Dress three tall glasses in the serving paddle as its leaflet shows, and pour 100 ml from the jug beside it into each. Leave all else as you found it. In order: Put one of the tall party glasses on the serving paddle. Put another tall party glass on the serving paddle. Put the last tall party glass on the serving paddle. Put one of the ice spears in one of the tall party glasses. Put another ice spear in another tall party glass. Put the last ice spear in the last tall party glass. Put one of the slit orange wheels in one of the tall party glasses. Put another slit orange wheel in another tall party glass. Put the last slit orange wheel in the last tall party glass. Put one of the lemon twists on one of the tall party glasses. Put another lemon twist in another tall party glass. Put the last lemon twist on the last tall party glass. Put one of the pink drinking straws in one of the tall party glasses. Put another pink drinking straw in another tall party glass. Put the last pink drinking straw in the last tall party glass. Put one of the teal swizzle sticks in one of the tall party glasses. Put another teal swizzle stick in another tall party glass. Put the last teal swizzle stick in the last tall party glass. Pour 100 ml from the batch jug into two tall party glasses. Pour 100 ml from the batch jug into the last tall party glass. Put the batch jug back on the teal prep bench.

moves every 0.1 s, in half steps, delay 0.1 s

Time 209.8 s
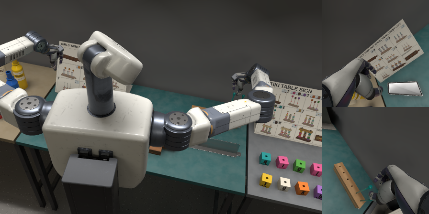C545 R612757545500600500477500597017t515524624i515570626m507544574r490540566l478539560e600687446 L388741555500600500477500403027t515482624i515424626m507456574r490460566l479461559e340683461

R499516502
hold
hold
hold
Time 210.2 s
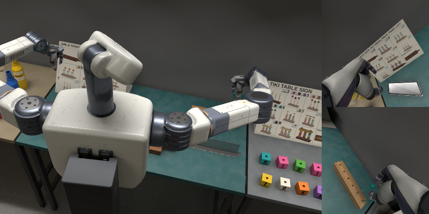C545 R612761545500600500478500597017t515524624i515570626m507544574r490540566l478539560e599689447 L388741555500600500477500403027t515482624i515424626m507456574r490460566l479461559e340683461

Rt500504500i500494500
hold
Rt500504500i500494499
Rt500504500i501494500
Ri501495500
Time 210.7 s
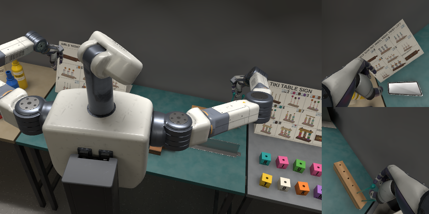C545 R612761545500600500478500597011t515528624i515564625m507544574r490540566l478539560e599689447 L388741555500600500477500403027t515482624i515424626m507456574r490460566l479461559e340683461

Rt500503500i501496500
Rt500503500i500494500
Rt500504500i500495500
Rt500504500
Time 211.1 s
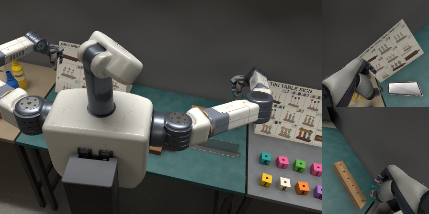C545 R612761545500600500478500597004t515532624i516558626m507544574r490540566l478539560e599689447 L388741555500600500477500403027t515482624i515424626m507456574r490460566l479461559e340683461

Rt500503499i500496498m500500499r500500499
Rt500507498i501493497m500500497r500500497l501501497
hold
R500488500t501508498i501492498m500500497r500500497
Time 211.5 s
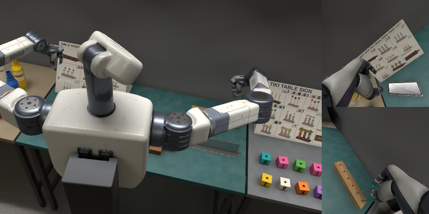C545 R612761545500600500478500597003t515532624i516557625m507544573r490540565l479539558e599689447 L388741555500600500477500403027t515482624i515424626m507456574r490460566l479461559e340683461

R500466500t501508498m500500497r500500497l500500498
R500440500m500500497l500500498
R500420500m500500497r500500497l500500498e508460484
R496408499m500500497r500500497l501501498
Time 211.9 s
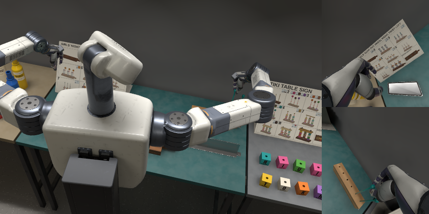C545 R612753545500600500477500597003t515532624i516556626m507544569r490540561l479540555e600686446 L388741555500600500477500403027t515482624i515424626m507456574r490460566l479461559e340683461

R493406497
R472420496m500500497r500501498l500501498
R439442492499500502500
R408464489
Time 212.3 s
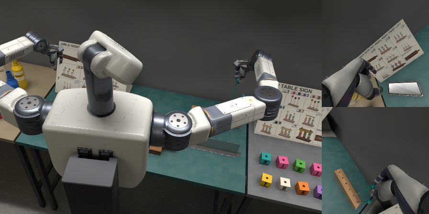C545 R608736544500600500478500597003t515532624i516556626m507544566r490541559l479541553e602679442 L388741555500600500477500403027t515482624i515424626m507456574r490460566l479461559e340682461

R394476486499500502500r500501499e508482479
R388482485500500504500e505478482
R389484483
R389484483499500504500
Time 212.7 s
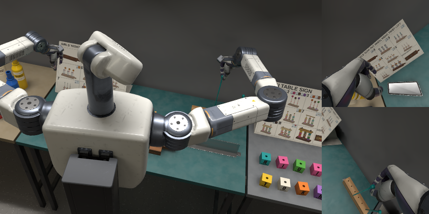C545 R587731542498600500478499597003t515532624i516556626m507544565r490542558l478541552e603675438 L388741555500600500477500403027t515482624i515424626m507456574r490460566l479461559e340683461

R388484485
R388484485499500504500
R390484486
R391484484499500504500e486478527
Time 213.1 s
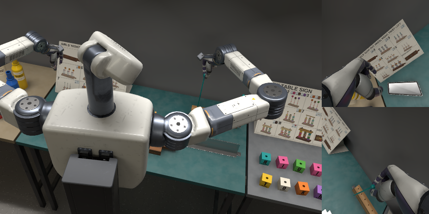C545 R564728538496600500478500598003t515532624i516556626m507544565r490542558l478541552e603672439 L388741555500600500477500403027t515482624i515424626m507456574r490460566l479461559e340683461

R388484485
R391482484499500504500
R390484486
R390484486500500504500
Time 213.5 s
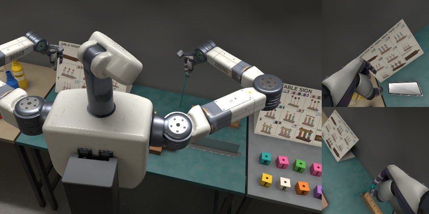C545 R545725536495600499478500598003t515532624i516556626m507544565r490542558l478541552e600668445 L388741555500600500477500403027t515482624i515424626m507456574r490460566l479461559e340683461

R388484485e466476549
R389484483t502508498e461472552
R389482483499500502500e456470554
R391484484499500504500e452474554
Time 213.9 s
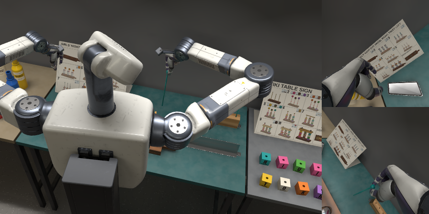C545 R522721533493600499478499598003t515532624i516556626m507544565r490542558l478541552e593664454 L388741555500600500477500403027t515482624i515424626m507456574r490460566l479461559e340683461

R390482486
R392484487499498504500
R391484484
R403486478501500503500e438476545
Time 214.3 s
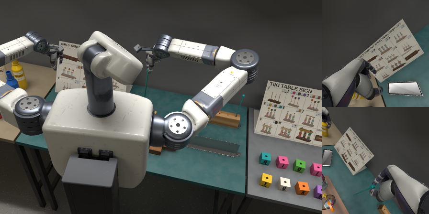C545 R497718529491600498477500597003t515532624i516556626m507544565r490542558l478541552e582659466 L388741555500600500477500403027t515482624i515424626m507456574r490460566l479461559e340683461

R423490466
R450496457
R470502448499500502500
R483504444
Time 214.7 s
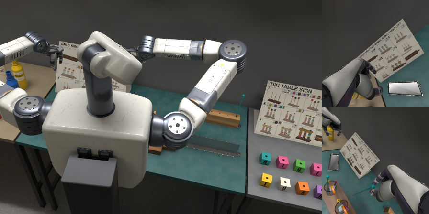C545 R483716522490600499478499598003t515532624i516556626m507544565r490542558l478541552e572655473 L387741555500600500477500403027t515482624i515424626m507456574r490460566l479461559e340683461

R489504449
R491504460
R494502472
R496500483
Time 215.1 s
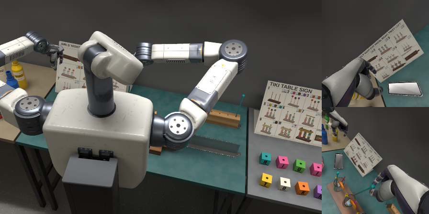C545 R481717513489599499478499598003t515532624i516556626m507544565r490542558l478541552e572655473 L388741555500600500477500403027t515482624i515424626m507456574r490460566l479461559e340683461

R498500493
hold
hold
hold
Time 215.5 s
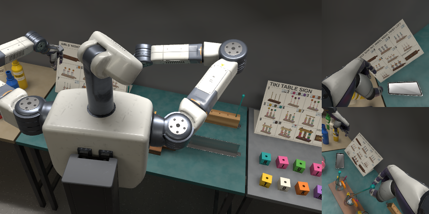C545 R480717511490599499478499598003t515532624i516556626m507544565r490542558l478541552e572655473 L388741555500600500477500403027t515482624i515424626m507456574r490460566l479461559e340683461

hold
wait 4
R500508500e498494499
R498516499e497500503
R498526499
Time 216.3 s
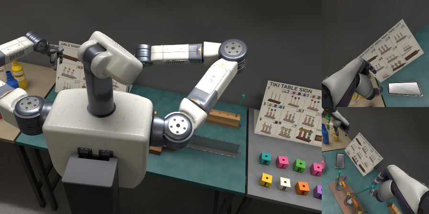C545 R480717511489599499478499598003t515532624i516556626m507544565r490542558l478541552e572654473 L388741555500600500477500403027t515482624i515424626m507456574r490460566l479461559e340683461

R496532500
R493538502
R490542503
R490550503
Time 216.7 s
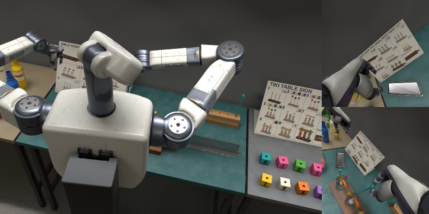C545 R479724511490599499478499597003t515532624i516556626m507544565r490542558l478541552e571657475 L388741555500600500477500403027t515482624i515424626m507456574r490460566l479461559e340683461

R493558502502500501500
R497568501e494540515
R500576500e490542515
R502578501e495546513
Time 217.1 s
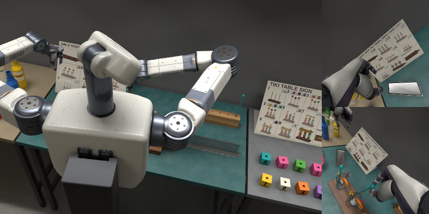C545 R478737512489599499478498597003t515532624i516556626m507544565r490542558l478541552e569665478 L388741555500600500477500403027t515482624i515424626m507456574r490460566l479461559e340683461

R500576500e493550512
R500570500e496546509
R500556500e495540507
R500542500e496530505
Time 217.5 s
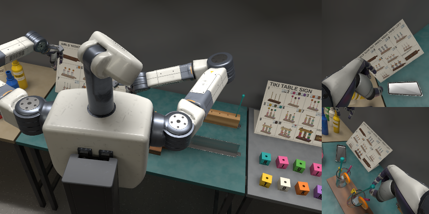C545 R478752512489599499478498597003t515532624i516556626m507544565r490542558l478541552e567674481 L388741555500600500477500403027t515482624i515424626m507456574r490460566l479461559e340683461

R500528500e497520503
R500514500
R500506500
hold
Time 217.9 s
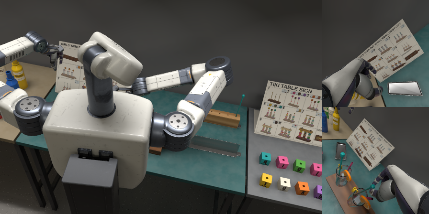C545 R478757512489599499478498597003t515532624i516556626m507544565r490542558l478541552e566679481 L388741555500600500477500403027t515482624i515424626m507456574r490460566l479461559e340683461

hold
Rt501506498i501495498
Rt500502499i500498499
Rt500499500i500501500
Rt500497500i500503500
Rt500495500i499505500
Rt500489500i499514499m500499503r500500502l500498502
Rt500494500i499511500m500498504l501498503
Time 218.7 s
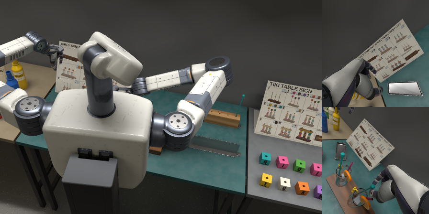C545 R478757512489599499478498597007t515529624i516559626m507544565r490542558l478541552e566679481 L388741555500600500477500403027t515482624i515424626m507456574r490460566l479461559e340683461

Rt500498500i500507500m500500507r500499506l501499505
R500496500i500501500
R500478500r500499505l500500503
R508458501m499500502r500500502l500500502
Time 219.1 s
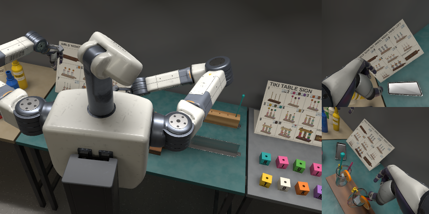C545 R478756512489599499478498597018t515524624i515570625m507543571r490541563l479539557e566679481 L388741555500600500477500403027t515482624i515424626m507456574r490460566l479461559e340683461

R538456508m499500502r500500502l500500502e535462475
R573466515
R597482520499500497500m500500501
R610492520
